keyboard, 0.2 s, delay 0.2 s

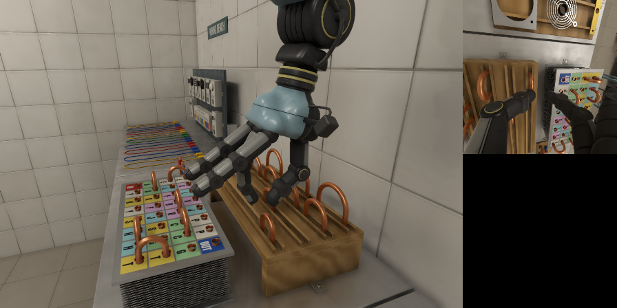R 52 208 401, -25 96 -8, -91 -27 -32, 16, tips 0 -20 176, 30 122 159, 0 19 178, -30 122 159. Camera 382, -1 32 95, 100 2 0

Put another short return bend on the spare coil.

> d1 f1 w1
